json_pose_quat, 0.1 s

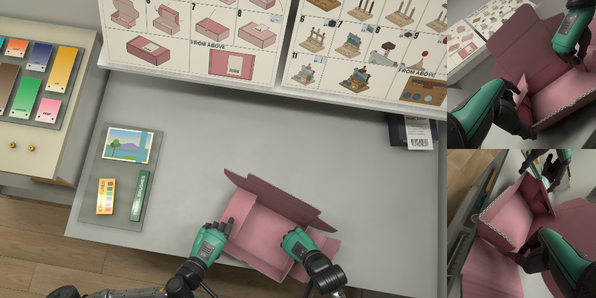R 530 -121 849, 38 -17 -91, 19 98 -10, 0, tips 15 39 124, 17 50 125, 7 45 63, -10 43 56, -22 42 50. L 462 83 886, 46 -6 -89, -88 11 -47, 60, tips 15 7 124, 14 -93 124, 7 -43 74, -10 -41 66, -21 -39 59. Base. Camera 369 44 2018, 27 12 -95, 40 -92 0
{"right": {"position": [0.530, -0.121, 0.849], "rotation": [0.199, 0.082, 0.974, -0.069], "gripper": 0.000, "thumb": [0.015, 0.039, 0.124], "index": [0.017, 0.050, 0.125], "middle": [0.007, 0.045, 0.063], "ring": [-0.010, 0.043, 0.056], "little": [-0.022, 0.042, 0.050]}, "left": {"position": [0.462, 0.083, 0.886], "rotation": [0.160, -0.641, 0.729, -0.179], "gripper": 0.060, "thumb": [0.015, 0.007, 0.124], "index": [0.014, -0.093, 0.124], "middle": [0.007, -0.043, 0.074], "ring": [-0.010, -0.041, 0.066], "little": [-0.021, -0.039, 0.059]}, "base": [0.000, 0.000, 0.000]}

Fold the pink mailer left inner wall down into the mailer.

{"right": {"position": [0.531, -0.123, 0.832], "rotation": [0.188, 0.080, 0.976, -0.074], "thumb": [0.020, 0.078, 0.102], "index": [0.025, 0.013, 0.100], "ring": [-0.010, 0.044, 0.056]}, "left": {"position": [0.466, 0.084, 0.881], "rotation": [0.163, -0.637, 0.731, -0.181], "gripper": 0.031, "thumb": [0.016, -0.016, 0.126], "index": [0.016, -0.071, 0.125], "middle": [0.007, -0.043, 0.071], "ring": [-0.010, -0.041, 0.063], "little": [-0.021, -0.039, 0.057]}}
